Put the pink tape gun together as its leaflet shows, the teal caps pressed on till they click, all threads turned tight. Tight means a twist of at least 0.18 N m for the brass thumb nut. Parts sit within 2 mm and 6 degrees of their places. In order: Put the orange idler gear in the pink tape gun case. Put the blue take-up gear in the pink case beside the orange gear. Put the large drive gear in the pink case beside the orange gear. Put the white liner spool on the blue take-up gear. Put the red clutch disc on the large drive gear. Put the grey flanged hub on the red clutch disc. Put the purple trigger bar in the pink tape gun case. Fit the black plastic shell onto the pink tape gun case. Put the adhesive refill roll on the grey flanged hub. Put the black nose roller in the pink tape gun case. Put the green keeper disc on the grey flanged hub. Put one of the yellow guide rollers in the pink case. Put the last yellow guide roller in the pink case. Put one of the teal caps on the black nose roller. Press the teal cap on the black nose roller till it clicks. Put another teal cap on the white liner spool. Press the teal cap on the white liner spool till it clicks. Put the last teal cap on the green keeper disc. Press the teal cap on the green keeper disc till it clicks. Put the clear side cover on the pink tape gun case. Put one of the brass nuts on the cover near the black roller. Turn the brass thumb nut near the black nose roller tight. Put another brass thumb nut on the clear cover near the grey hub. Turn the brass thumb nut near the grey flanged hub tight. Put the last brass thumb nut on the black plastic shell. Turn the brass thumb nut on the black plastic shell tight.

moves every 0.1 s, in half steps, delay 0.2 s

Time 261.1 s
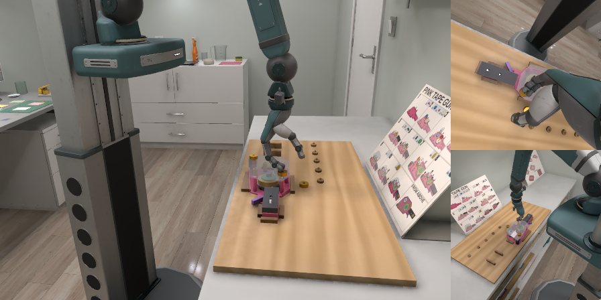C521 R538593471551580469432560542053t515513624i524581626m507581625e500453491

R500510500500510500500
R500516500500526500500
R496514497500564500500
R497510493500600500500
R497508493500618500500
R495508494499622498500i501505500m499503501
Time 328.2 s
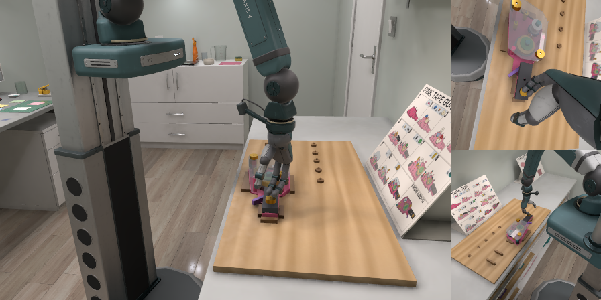C521 R520598443465580451546560565053t515513625i523581625m506581625e494461471

R513500500500378500500
R512500503500380500500
R511502504500396500500
R509506505500420500500
R505512502500462500500
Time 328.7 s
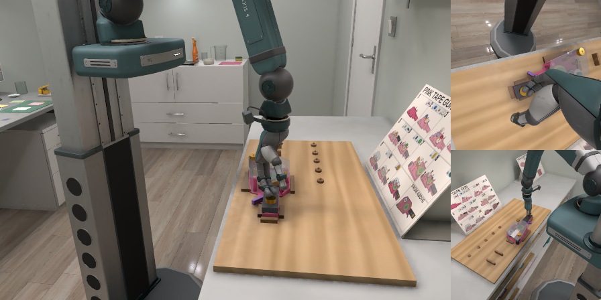C521 R526598442528580446463560571053t515513625i523581625m506581625e494459473

R500516500500508500500
R494510496500558500500
R490508494500596500500i501502501
R488506494500616500500m500502501
R487506495500620500500i501504501
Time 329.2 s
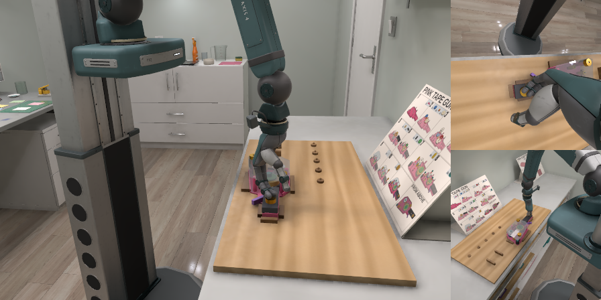C521 R526600443527580446464560571051t515513625i523578625m506579624e495461473

R486506498500620500500i501505501m500503502
R485506501499620498500i502506501
R485506505500620500500m501504502
R486508509500620500500i502507500
R487508510500620500500i501508500
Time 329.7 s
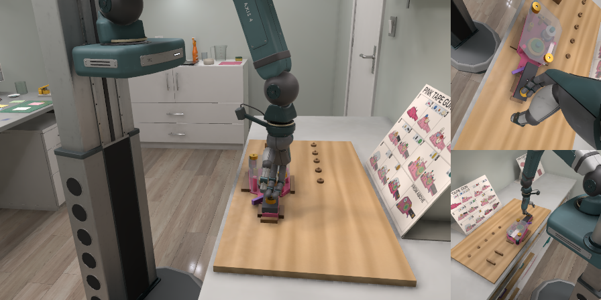C521 R521600443466580450545560566050t515513625i523577626m506579625e495462471

R489508514500618500500m500505501
R492508515503618501500i501509500
R496508515503620501500
R500508518503620501500i502509500m501505501
R503508516503618501500i502510500
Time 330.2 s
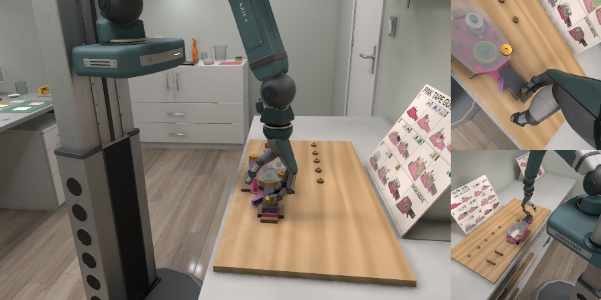C521 R518600447441580505580559492051t515513625i523578625m506579625e493463468

R505508515503618501500m501505501
R507508514503612501500i502510500m501505501
R505510511503572501500m501505501
R503510507502528504500
hold
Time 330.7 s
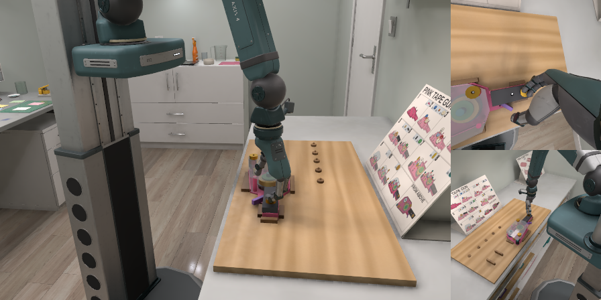C521 R521600452475581553536559428052t515513625i524580625m506581625e491461467

Ri502509500
R500510504501506502500
R503514505501532502500m502504501
R506518508503560501500
R508520507504574503500i502510500
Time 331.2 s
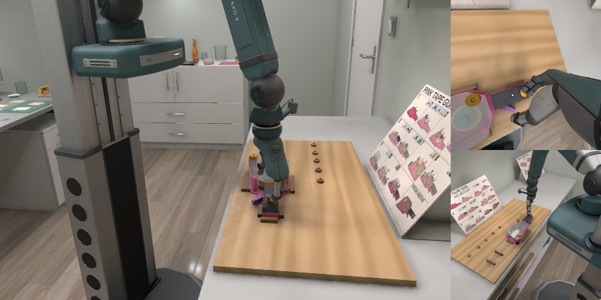C521 R521600452480581556529559425052t515513625i524580625m506581625e491461467

R509522509504574503500
R509524509504566503500i501512500m501506502
R509522509504552503500i501513501m501507503
R507522510502530504500i502514501m501508503
Ri502515501m501509503
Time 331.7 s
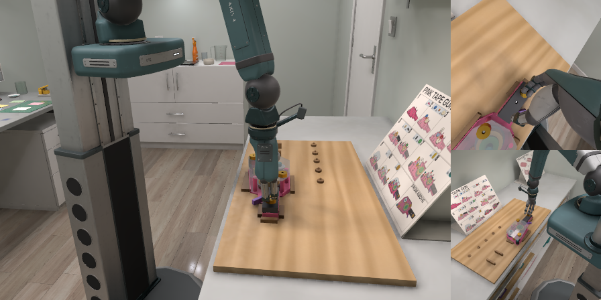C521 R524601452515580558482560422049t515513625i523577624m507577624e491461467

Ri502516501m501510503
Ri502517501m501511504
R502522510501504502500m501512503
R504524509501520502500i503518500m500512503
R509526509502538504500i503519500m500513503
R511526508504550503500
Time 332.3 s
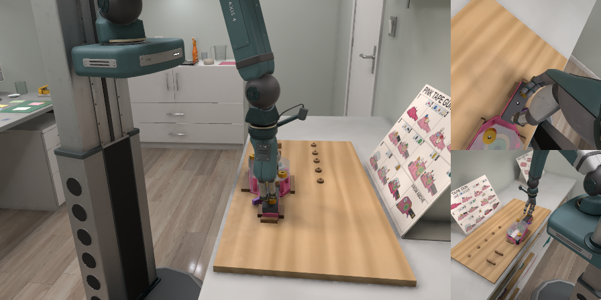C521 R525600452521580556475560424049t515513625i523577625m507577625e491460467

R511528508501554502500i504520500m500514503
R510528506501552502500i504520499
R510528506501546502500i504521499
R508530507501530502500i504522499m500514503
hold
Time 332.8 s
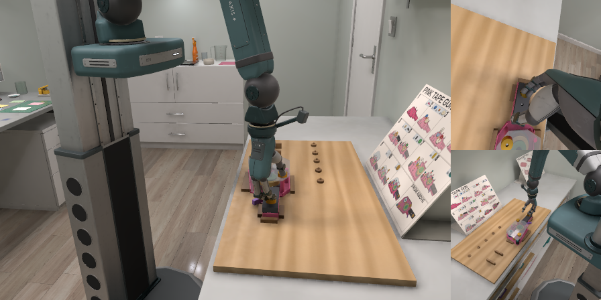C521 R527600451541580544447560440050t515513625i523577626m507579625e491460468

R507530510i505523498
Rm500514503
R507530510500504500500i505523498m499514503
R508530507500516500500i505523498m499514503
R507530506499528498500i505523498m499514503
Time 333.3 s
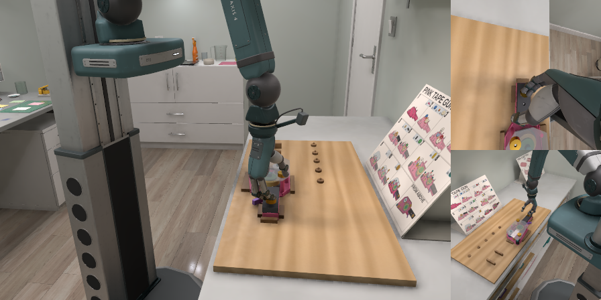C521 R527600450545580540439560448051t515513625i524578625m507580625e492460469

R509530505499532498500i505524498
R509528505500532500500m499514503
R507526506500522500500
R505524506
R505520506i504523498m498513503
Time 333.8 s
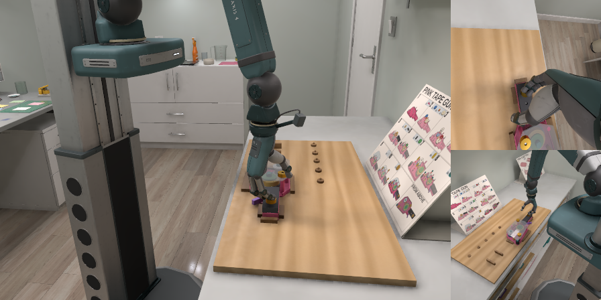C521 R528600450553580529429560463052t515513625i524580625m507581625e492460469

R503516505
R503510505
R500508504i503520498m499510502
R499508503i503518498m499508501
Ri502515498m499506500
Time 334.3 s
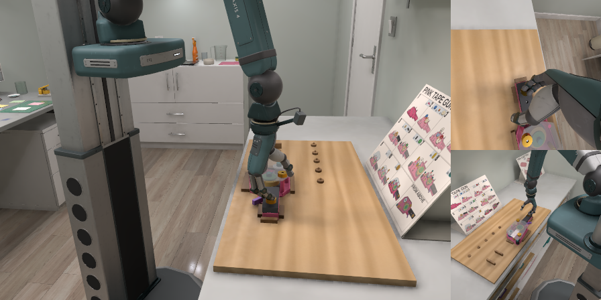C521 R529599450553580528429560463058t515513625i525586625m506585627e492459470

Ri502513499m499504500
Ri501511499m500503500
Ri501510499m500502500
Ri501509499m500500499
Ri500508499m500500499
Ri500507500m501499499
Ri500507500m501498499
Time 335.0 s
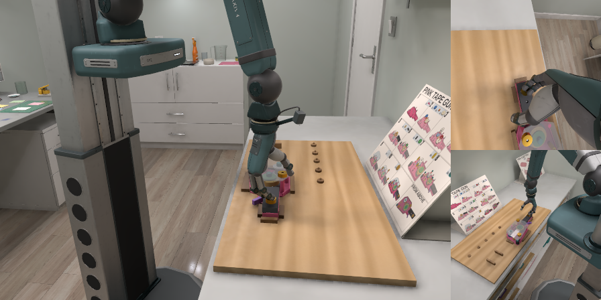C521 R529599450554580527429560463058t515513625i525586625m506586627e492458470

Ri500506500m501497499
Ri500505500m500496500
Ri499504500m500497500
R502508504
R504506505i499503500
R507502506i499502500
R509500505i499501500
R506496504i499499500
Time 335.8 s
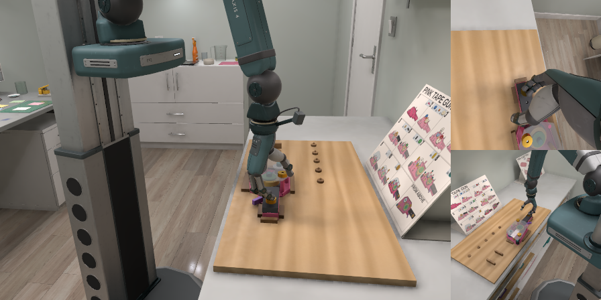C521 R529599450554580527429560463055t515513625i525585625m506581626e492458470

R502490499i499498500
R499484498i500496500
R498478501499496498500i500495500
R496470502496486495500
R493472503494470492500
